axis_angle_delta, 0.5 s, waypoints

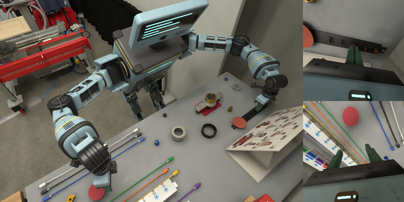R 536 -503 181, 0 0 -100, -90 44 0, 70. L 627 374 34, 0 0 -100, 2 100 0, 2. Base. Camera 818 -472 884, -54 34 -77, 57 82 -4

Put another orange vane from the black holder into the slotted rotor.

right position: 0.0 0.0 0.0
left position: -3.2 -3.6 6.5; rotation: 0.00 0.00 -1.00 10.4; gripper: 0.0
base: 0.0 0.0 0.0
